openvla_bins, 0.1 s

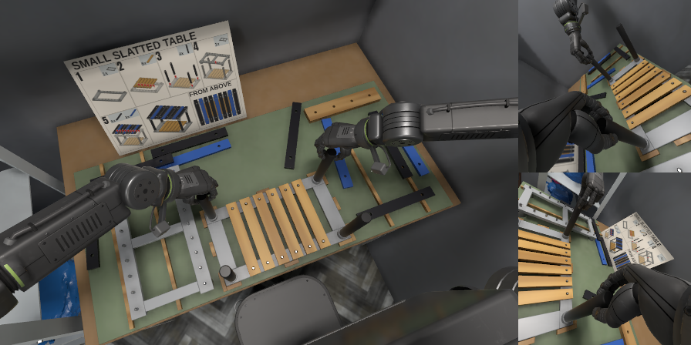R 171 -41 723, 0 40 92, -93 -35 15, 18, tips 12 22 104, 20 52 105, 5 53 105, -8 34 48, -18 34 43. L -128 57 676, -3 38 92, -87 44 -21, 17, tips 14 -23 104, 21 -54 106, 5 -52 105, -8 -34 48, -18 -34 44. Base. Camera 847, 2 -38 -92

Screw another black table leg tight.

128 128 128 128 144 167 10 129 128 129 127 127 128 128 128 128 128 129 127 128 128 128 128 129 128 127 144 166 8 128 128 128 128 128 128 128 128 128 128 127 127 128 128 128 128 128 128
